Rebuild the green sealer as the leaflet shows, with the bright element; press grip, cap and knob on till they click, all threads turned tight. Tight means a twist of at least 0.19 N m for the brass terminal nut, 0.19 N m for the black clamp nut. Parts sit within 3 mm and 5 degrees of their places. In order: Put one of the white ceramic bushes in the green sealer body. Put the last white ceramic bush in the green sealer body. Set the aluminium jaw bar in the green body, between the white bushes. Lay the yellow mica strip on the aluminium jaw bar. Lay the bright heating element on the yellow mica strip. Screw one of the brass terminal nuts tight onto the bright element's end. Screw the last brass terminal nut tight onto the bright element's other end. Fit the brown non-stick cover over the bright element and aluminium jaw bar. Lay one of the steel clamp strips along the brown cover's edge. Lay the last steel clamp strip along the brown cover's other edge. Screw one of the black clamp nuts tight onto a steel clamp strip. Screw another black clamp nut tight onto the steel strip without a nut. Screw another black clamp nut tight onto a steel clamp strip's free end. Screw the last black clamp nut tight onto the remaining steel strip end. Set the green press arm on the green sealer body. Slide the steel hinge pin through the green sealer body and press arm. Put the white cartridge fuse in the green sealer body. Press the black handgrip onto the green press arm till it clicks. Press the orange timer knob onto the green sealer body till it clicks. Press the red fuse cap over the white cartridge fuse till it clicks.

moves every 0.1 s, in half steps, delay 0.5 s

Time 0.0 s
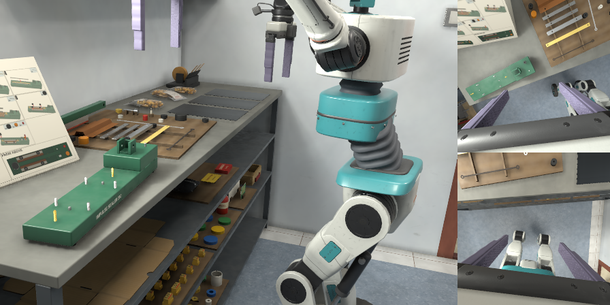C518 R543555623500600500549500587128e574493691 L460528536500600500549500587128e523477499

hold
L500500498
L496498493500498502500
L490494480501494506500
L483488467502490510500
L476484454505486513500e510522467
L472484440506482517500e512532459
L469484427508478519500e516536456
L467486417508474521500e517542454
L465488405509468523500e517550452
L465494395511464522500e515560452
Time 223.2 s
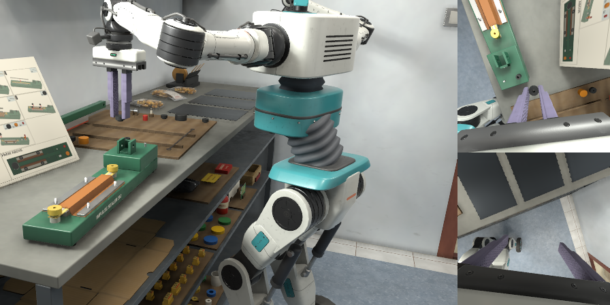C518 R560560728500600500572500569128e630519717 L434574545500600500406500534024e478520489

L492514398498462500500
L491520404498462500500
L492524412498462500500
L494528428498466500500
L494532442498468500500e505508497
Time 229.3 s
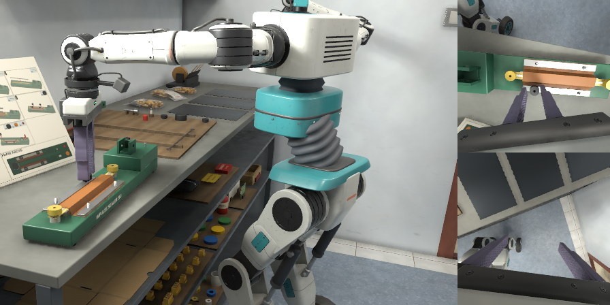C518 R560560728500600500572500569128e629519717 L428593488500600500503500400034e503520479

L500502500500444500500e502504500
Re502496500 L500500500500410500500
L500500500500396500500e502500500
Re502498500 L500502500500392500500
L500500500500392498500e500502500
L500498500500392498500
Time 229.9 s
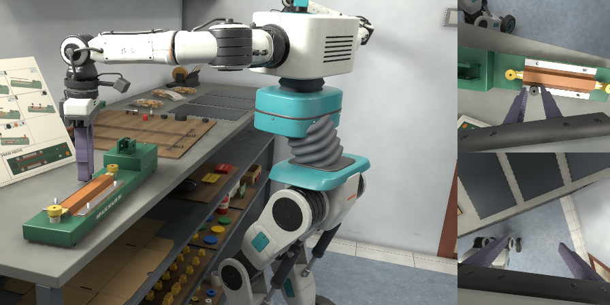C518 R560560728500600500572500569128e629519717 L428594488500600500511500401034e503519479

L500502500500392500500
L498500500500392500500e502498500
L500500500500392500500
L500500500500392500500
L500500500500392498500e498500500
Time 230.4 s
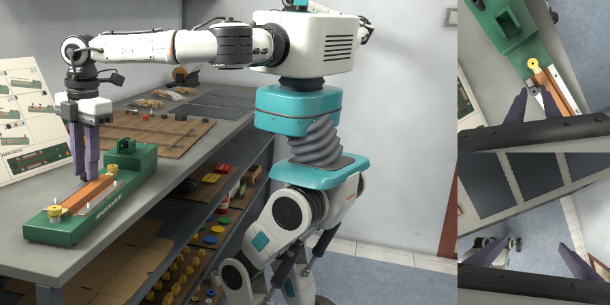C518 R560560728500600500572500569128e630519717 L428593488500600501587500451034e503519479

L498498500500392498500
L500500500500392500500
L500500500500392500500
L500500500500392500500e498500500
L500500500500392500500
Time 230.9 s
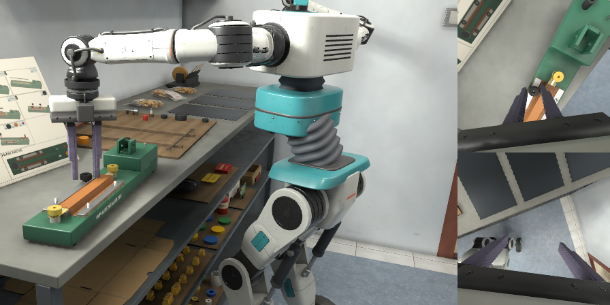C518 R560560728500600500572500569128e630519717 L428594488500600500587500549034e503518479

L500500500500392500500
L500500498500392500500
L500500500502392500500e500500500
L502500500502392500500
L502500500500392500500
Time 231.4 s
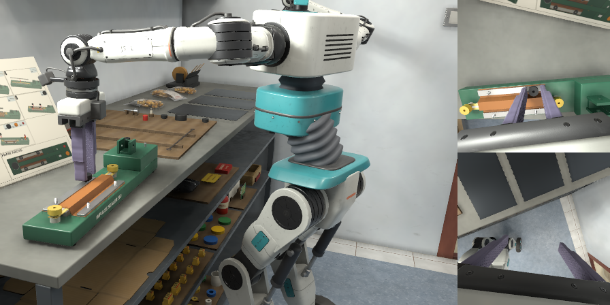C518 R560560728500600500572500569128e630519717 L428594488500600500504500600034e502517479

L500500500500392500500
L500500500500392500500e500500500
L500500500500392500500
L500500500500392500500
L500500500500392500500
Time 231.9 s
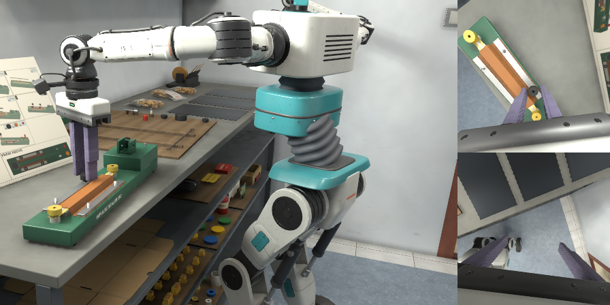C518 R560560728500600500572500569128e630519717 L428594488500600501417500555034e502516479

L500500500500392500500e500498500
L502500500500398500466
L500500500500432500500
L500500500500468500500
hold
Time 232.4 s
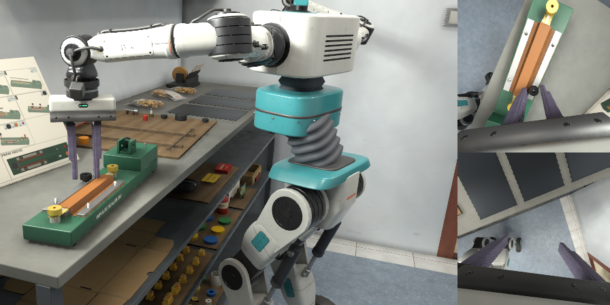C518 R560560728500600500572500569128e630519717 L428594488500600500409500458034e502515479

L500500502500498500500
hold
hold
hold
hold
